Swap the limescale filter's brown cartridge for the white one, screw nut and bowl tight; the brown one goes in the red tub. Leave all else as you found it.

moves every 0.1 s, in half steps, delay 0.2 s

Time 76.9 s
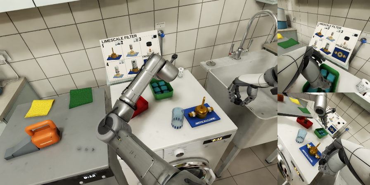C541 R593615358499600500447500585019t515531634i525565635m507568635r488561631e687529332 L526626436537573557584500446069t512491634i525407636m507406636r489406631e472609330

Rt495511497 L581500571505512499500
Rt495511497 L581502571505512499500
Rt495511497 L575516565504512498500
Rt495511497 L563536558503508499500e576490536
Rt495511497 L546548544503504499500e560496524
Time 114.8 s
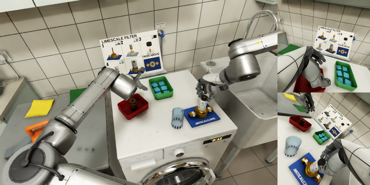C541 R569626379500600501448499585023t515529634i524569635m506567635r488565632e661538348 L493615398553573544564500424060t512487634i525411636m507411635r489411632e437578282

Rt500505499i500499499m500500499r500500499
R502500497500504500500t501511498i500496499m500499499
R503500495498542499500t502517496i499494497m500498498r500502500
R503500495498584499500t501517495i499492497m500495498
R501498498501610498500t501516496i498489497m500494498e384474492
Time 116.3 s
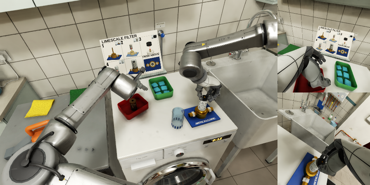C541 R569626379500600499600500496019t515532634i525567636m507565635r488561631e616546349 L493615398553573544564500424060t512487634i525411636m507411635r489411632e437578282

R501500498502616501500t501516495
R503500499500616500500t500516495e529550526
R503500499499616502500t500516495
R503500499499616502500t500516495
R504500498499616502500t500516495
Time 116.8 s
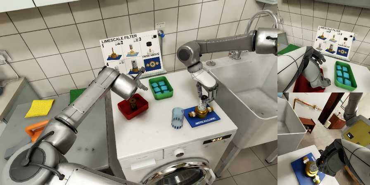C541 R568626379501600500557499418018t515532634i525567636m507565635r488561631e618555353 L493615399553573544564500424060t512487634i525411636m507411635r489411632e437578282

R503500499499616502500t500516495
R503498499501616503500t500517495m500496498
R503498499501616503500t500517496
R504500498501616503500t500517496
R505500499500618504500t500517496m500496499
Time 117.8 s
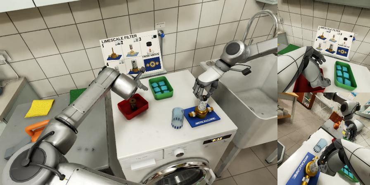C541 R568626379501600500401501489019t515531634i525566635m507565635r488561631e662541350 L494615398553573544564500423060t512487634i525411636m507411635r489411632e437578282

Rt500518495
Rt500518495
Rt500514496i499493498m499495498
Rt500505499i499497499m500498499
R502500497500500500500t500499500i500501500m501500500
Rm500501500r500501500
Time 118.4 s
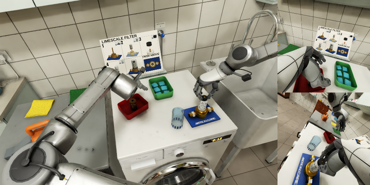C541 R569626379500600501401500512020t515530634i525567635m506566636r488561631e662534345 L493615398553573544564500424060t512487634i525411636m507411635r489411632e437578282

Rt500499500i500501500m500501500r500502500
Ri500501500
R501498498500498500500i500501500m500501500r500502500
R502490497500484500500t499496500i500505500m500505500r500505500
R504482493500466500500t499493499i500508500m500511499r500511500
R504478493500444500500t498490499i500510500m500512500r500516500
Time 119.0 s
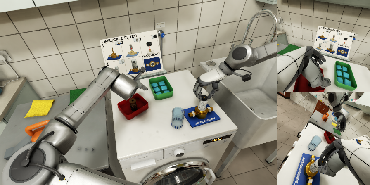C541 R568626379500600500400500508026t515527635i525570635m507569636r488565631e663535346 L493615398553573544564500424060t512487634i525411636m507411635r489411632e437578282

R504480493499426502500t499491500i500511500m500512500r500516500
R504486498499416502500t498491500i500511500m500510500r500514500
R505490499500414500500t498491500i499511500m500510500r500512500
R504494498498412499500t498490500i499511500m500510500r500512500
R504494498498412499500t498491500i500510500m500510500r500510500
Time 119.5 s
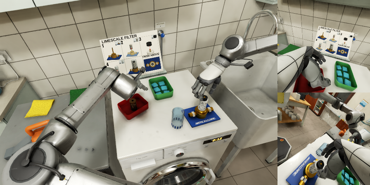C541 R569621378499600501415500447057t513514634i525587636m507587635r488587631e660546352 L493615399552573544564500424060t512487634i525411636m507411635r489411632e437578282

R503494499499412497500
R503494499501412498500t500498500e402526512
R503496499501412498500i500501500
R503496499501412498500
R503496499499410497500
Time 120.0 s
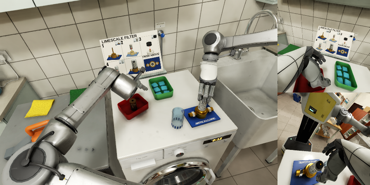C541 R570620379498600500479500402075t511505634i525596636m507597635r488597631e640554356 L493615398553573544564500424060t512487634i525411636m507411635r489411632e437578282

R502496501500410496500
R500496500502412497500
R501494498501412498500
R501494498501412498500e442480477
R498496499503412499500e445464472
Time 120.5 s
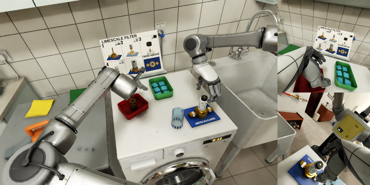C541 R570620379499600499555500417075t511505634i525597636m507597635r488597631e622555354 L493615398553573544564500424060t512487634i525411636m507411635r489411632e437578282

R498496499503412499500e455452466
R498494499501410498500
R493494496501412498500
R485496494503412499500
R461496487503412499500
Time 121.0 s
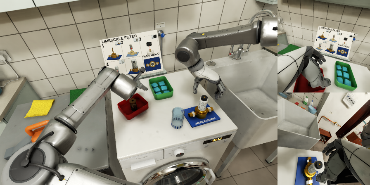C541 R569619379500600498598500481075t511505634i525597636m507597635r488597631e615544347 L493615398553573544564500424060t512487634i525411636m507411635r489411632e437578282

R437496477503412499500e464470467
R422498468502412501500e461474468
R420500467502412501500e473484479
R422500468502412501500
R423500469501412503500
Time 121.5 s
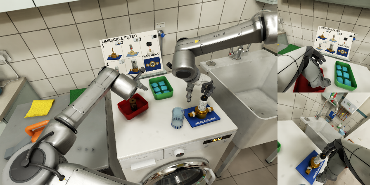C541 R553619374501600500583499557075t511506634i525597636m507597635r488597631e609536340 L493615398553573544564500424060t512487634i525411636m507411635r489411632e437578282

R426502468499414502500
R432506469501420503500
R452522479501440503500
R477534489501464503500
R494528494501484503500
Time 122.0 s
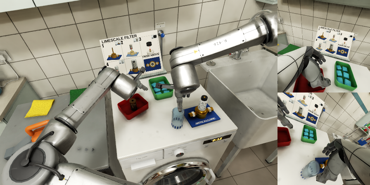C541 R535621367501600500526500597075t511506634i525597636m507597635r488597631e607534338 L493615398553573544564500423060t512487634i525411636m507411635r489411632e437578282

R500512496
hold
hold
R502498497500500500500
R503500499i500499500m500499500r500499500
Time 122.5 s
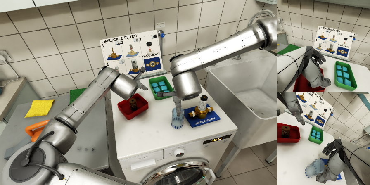C541 R534625367500600500519500598075t511506634i525597636m507597635r488597631e607536339 L493615398553573544564500424060t512487634i525411636m507411635r489411632e437578282

R503516499t501503500i500497500m500496500r500497500
R504536500t500504500i500498500m500498500
R504550498t500499500i500500499r500499500
R503554499t500501500i500498500m500498500r500498500
R502548497t501503500i500495500m500495500r500495500
R504538498t501503500i500494500
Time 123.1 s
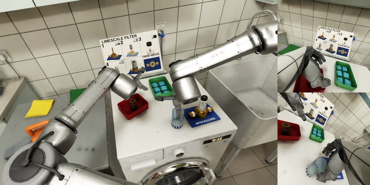C541 R534633367501600500519500598071t511507634i525595635m507594635r488594631e605541341 L493615398553573544564500424060t512487634i525411636m507411635r489411632e437578282

R504520498t501503500i500495500m500495500r500495500
Rt501504500i500496500m500496500
R501498498
Rt501504500i500497500m500497500r500498500
Rt501504500i500495500m500495500r500495500
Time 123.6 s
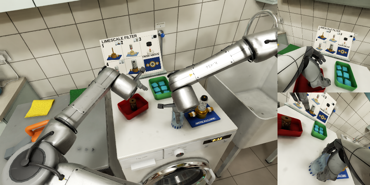C541 R534640367501600500519500598061t512511634i525588635m507588635r488588631e603544342 L493615398553573544564500424060t512487634i525411636m507411635r489411632e437578282

Rt501504500i500495500m500495500r500495500
Rt500499500i500495500m499500500r500495500
Ri500495500m500501500r500495500
Rt500502500i500499500m500499500r500495500
Rt501512499i499496499m500496499
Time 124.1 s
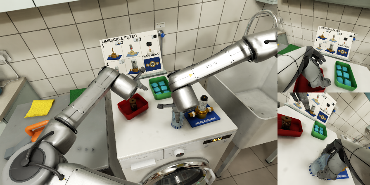C541 R534640367501600500519500598053t513514634i525582635m506585636r488582632e603544342 L493615398553573544564500424060t512487634i525411636m507411635r489411632e437578282

Rt502521497i499493498m500493498
Rt502524496i499489498m500493498
Rt501522496m500492498
Rt501522496i499487498m500491498r500496499
Rt501522496
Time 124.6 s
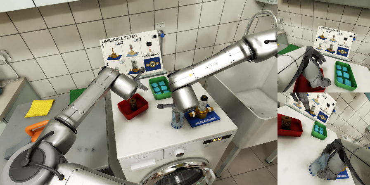C541 R534640367501600500519500598050t513517634i525581635m507584635r488578632e603544342 L493615398553573544564500424060t512487634i525411636m507411635r489411632e437578282

R502496497t501522496
Rt501522496
R501496498t501522496
Rt501522496
Rt501522496
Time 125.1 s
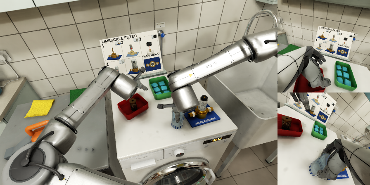C541 R534640367501600500519500598049t513517634i525580635m507584635r488577631e603544342 L493615398553573544564500424060t512487634i525411636m507411635r489411632e437578282

R502488497t501522496
R502464497500496500500t501522496
R502436497500492500500t501522496
R504412498500490500500t501522496
R504394498500488500500t501522496e531448483
R504388498500488500500t501522496
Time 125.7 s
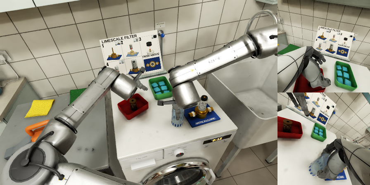C541 R534634367501600500517500599049t513517634i525580635m507584635r488577631e606540341 L493615398553573544564500424060t512487634i525411636m507411635r489411632e437578282

R505388499500486500500t501522496
R519392504500486500500t501522496
R540408512500482500500t501522496
R570434523500480500500t501522496
R593460532500478500500t501522496
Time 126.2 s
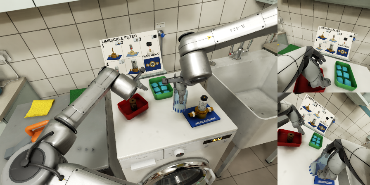C541 R536603368501600501503499600049t513517634i525580635m507584635r488577631e621524337 L493615398553573544564500424060t512487634i525411636m507411635r489411632e437578282

R604480536499478502500t501522496
R603494533497480501500t501522496e613508513
R596504531498482499500t501522496
R575516523501484498500t500522496
R544532512500490500500t500522496
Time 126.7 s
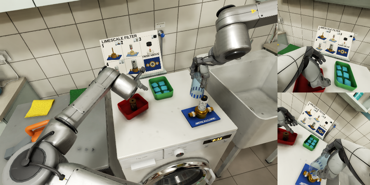C541 R560597376500600500484500599049t513517634i525580635m507584635r488577631e651523340 L494615399553573544564500423060t512487634i525411636m507411635r489411632e437578282

R517534503498496499500t500522496
R503520499t500522496
Rt500522496
Rt500522496
Rt500522496
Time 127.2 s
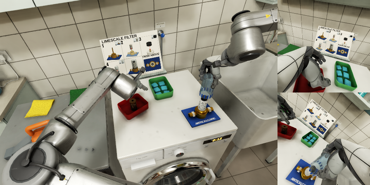C541 R567603379501600500478500598049t513517634i525580635m507584635r488577631e656527342 L493615399553573544564500424060t512487634i525411636m507411635r489411632e437578282

Rt500522496
Rt500522496
R503506499t500522496
R503526499t500522496
R504546498t500522496
